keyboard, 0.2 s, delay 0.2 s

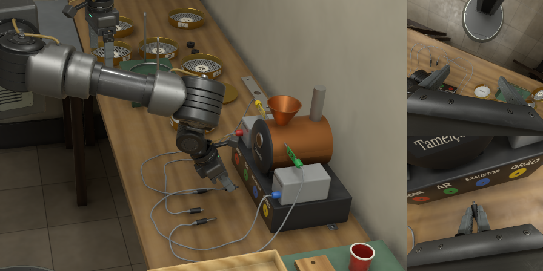R 124 1108 1472, 53 84 13, 25 0 -97, 12. L -224 780 1576, 0 100 0, -43 0 90, 110. Camera 1159, 3 54 84, 100 -5 0

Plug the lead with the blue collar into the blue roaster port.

R> d8 x12
